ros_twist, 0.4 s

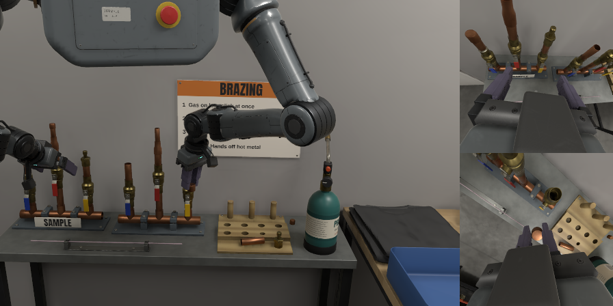R 252 -198 962, 27 6 -96, 43 -90 6, 25. L 374 172 1006, 67 -42 -62, -53 -85 0, 94. Base. Camera -934 153 1472, 88 -36 -32, -37 -93 3

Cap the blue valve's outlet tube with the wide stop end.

right_twist: {linear: {x: 0.065, y: 0.206, z: 0.073}, angular: {x: 0.05, y: 0.03, z: -0.39}}
right_gripper: {position: 0.000}
left_twist: {linear: {x: 0.000, y: 0.000, z: 0.000}, angular: {x: 0.00, y: 0.00, z: 0.00}}
left_gripper: {position: 0.094}
cmd_vel: {linear: {x: 0.000, y: 0.000}, angular: {z: 0.000}}
